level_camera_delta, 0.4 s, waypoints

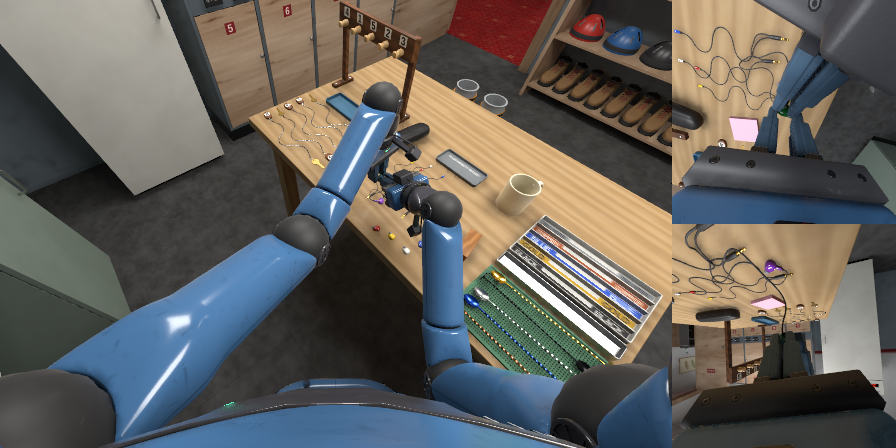R 129 559 516, -33 50 81, -90 10 -43, 8. L 108 563 542, 8 99 10, -76 12 -64, 20. Camera 686, 0 83 56, 100 0 0

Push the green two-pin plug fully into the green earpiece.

R518499499496511499501 L471501508492522502480
